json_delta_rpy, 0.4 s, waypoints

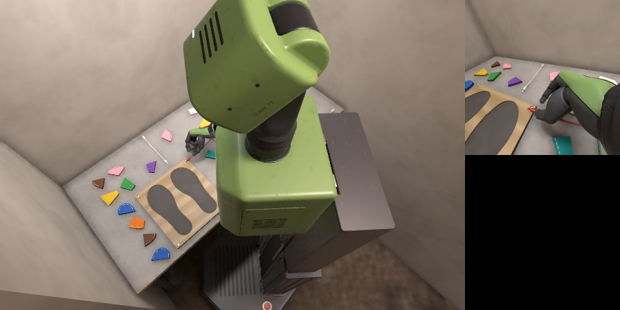R 247 -393 53, 37 47 -80, 74 -67 -5, 7, tips 15 31 123, 16 62 124, 6 43 73, -10 40 65. Base. Camera 118 226 1105, -3 -49 -87, -100 5 1

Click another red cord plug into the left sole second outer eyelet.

{"arm": {"position": {"x": -6.5, "y": -2.6, "z": -4.2}, "rotation": {"roll": 3.9, "pitch": -5.4, "yaw": -0.4}, "grip": 0.08, "thumb": {"thumb_x": -0.4, "thumb_y": -1.5, "thumb_z": 0.5}, "index": {"index_x": -0.4, "index_y": 1.6, "index_z": 0.6}, "middle": {"middle_x": 0.0, "middle_y": -0.1, "middle_z": 1.1}, "ring": {"ring_x": 0.0, "ring_y": -0.2, "ring_z": 1.4}}}
